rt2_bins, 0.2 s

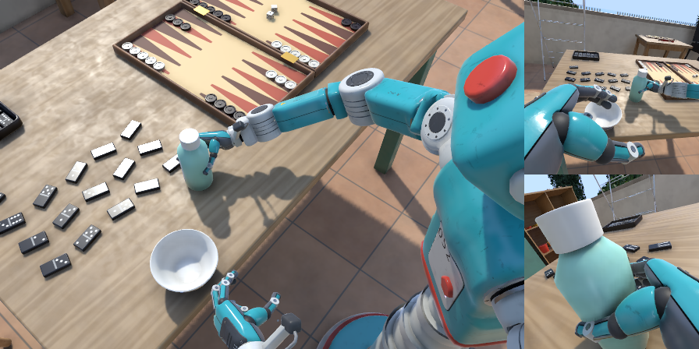R 449 -306 61, 59 75 -30, 79 -62 0, 51, tips 11 -2 82, 14 59 84, 3 58 83, -8 59 80, -18 59 72. L 357 23 230, -44 -75 -50, -86 50 0, 48, tips 10 -2 82, 16 -60 83, 4 -60 83, -7 -26 44, -14 -25 39. Camera 366 231 772, -6 -57 -82, -100 10 0

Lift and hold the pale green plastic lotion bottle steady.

0 128 129 132 128 128 128 112 128 128 128 128 128 128 128 128 128 128 128 128 128 128 128 129 125 127 128 126 122 61 128 128 128 128 128 128 128 128 128 128 128 128 128 128 128
